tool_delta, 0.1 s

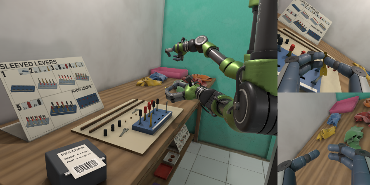R 216 102 1259, -31 50 81, 93 32 16, 19, tips 0 -18 130, 12 18 130, -12 17 131. L 132 217 832, -88 14 45, 34 -47 82, 0, tips 0 9 129, 12 -7 130, -12 -8 130. Base. Camera 364, 1 27 96, 100 -4 0

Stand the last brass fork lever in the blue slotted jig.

R500500500500500500499t500500500i500500500m500500500 L490471503489512527500t500495497i500504497m500504498 B500500500
